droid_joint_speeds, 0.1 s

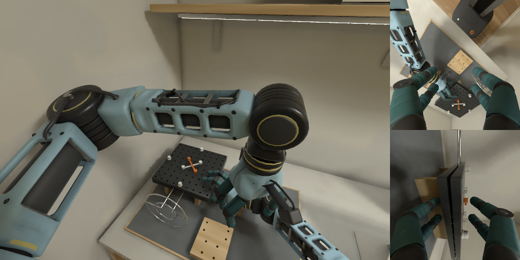R joints 49 4 -67 44 -35 38 74, 573 146 942, 22 96 -16, 4 15 99, 53, tips 19 -34 131, 19 35 131, -19 34 131, -19 -34 131. L joints 103 21 -83 107 102 -100 35, 381 17 1144, 5 4 -100, -61 79 0, 63, tips 18 40 131, 19 -40 131, -19 -40 131, -19 40 131. Torso joints 768. Base. Head 21 34. Camera 137 32 1486, 77 30 -57, 36 -93 0

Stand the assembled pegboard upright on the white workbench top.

[0.00, 0.00, 0.00, 0.00, 0.00, 0.00, 0.00, 0.61, 0.000, 0.011, 0.000, 0.000, 0.000, 0.000, 0.000, 0.000, 0.000, 0.000, 0.000, 0.000, 0.00, 0.00, 0.00, 0.00, 0.00, 0.00, 0.00, 0.43, 0.000, 0.000, 0.000, 0.000, 0.000, 0.000, 0.000, 0.000, 0.000, 0.000, 0.000, 0.000, 0.000, 0.000, 0.000, 0.00, 0.00, 0.00]
